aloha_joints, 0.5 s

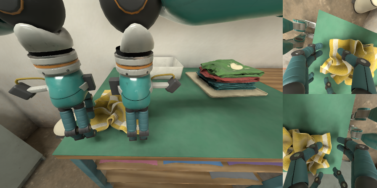R joints 82 29 -80 106 75 -84 -91, 353 11 51, 2 0 -100, -100 -9 -2, 37, tips 0 -28 145, 12 26 146, -12 27 148. L joints 62 51 -64 120 -110 92 94, 355 138 51, 1 1 -100, 97 26 2, 38, tips 0 29 144, 12 -26 147, -12 -27 148. Torso joints 486. Base. Head 0 36. Camera 196 0 258, 81 0 -58, 0 -100 0
[1.087, 0.882, -1.110, 2.100, -1.925, 1.604, 1.647, 0.30, 0.000, 0.029, 0.144, 0.012, -0.026, 0.147, -0.012, -0.027, 0.148, 1.424, 0.501, -1.389, 1.842, 1.311, -1.466, -1.593, 0.30, 0.000, -0.028, 0.145, 0.012, 0.026, 0.146, -0.012, 0.027, 0.148, 0.486, 0.000, 0.000, 0.000, 0.002, 0.621]

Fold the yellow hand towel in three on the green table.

[1.062, 0.867, -1.126, 2.060, -1.949, 1.579, 1.636, 0.29, 0.000, 0.028, 0.145, 0.012, -0.025, 0.147, -0.012, -0.026, 0.147, 1.397, 0.486, -1.407, 1.802, 1.295, -1.443, -1.619, 0.29, 0.000, -0.027, 0.145, 0.012, 0.026, 0.147, -0.012, 0.027, 0.147, 0.486, 0.000, 0.000, 0.000, 0.003, 0.620]
